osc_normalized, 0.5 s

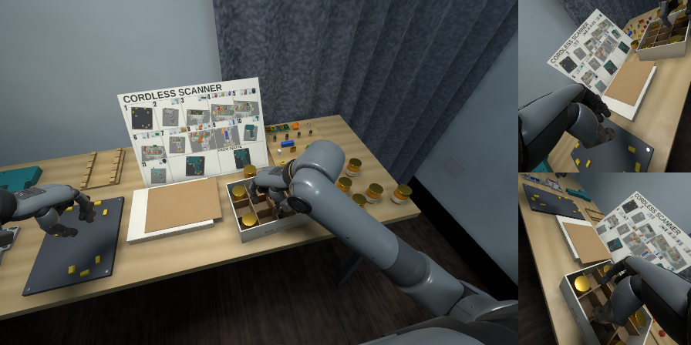R 459 -115 113, -4 3 -100, 82 58 -2, 28, tips 16 16 123, 26 76 124, 6 44 68, -13 41 61. L 466 305 164, -2 1 -100, -87 50 2, 20, tips 16 -29 123, 25 -65 125, 6 -65 125, -13 -40 67. Base. Camera 127 -18 612, 66 -15 -74, -22 -97 0

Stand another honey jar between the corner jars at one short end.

[-0.017, -0.737, 0.013, -0.007, -0.021, -0.348, 0.44, 0.006, 0.003, 0.000, -0.001, 0.002, 0.007, 0.000, -0.009, 0.029, 0.002, 0.002, 0.022, 0.000, 0.000, 0.000, 0.000, 0.000, 0.000, 0.58, 0.000, 0.000, 0.000, 0.000, 0.000, 0.000, 0.000, 0.000, 0.000, 0.000, 0.000, 0.000, 0.000, 0.000, 0.000]
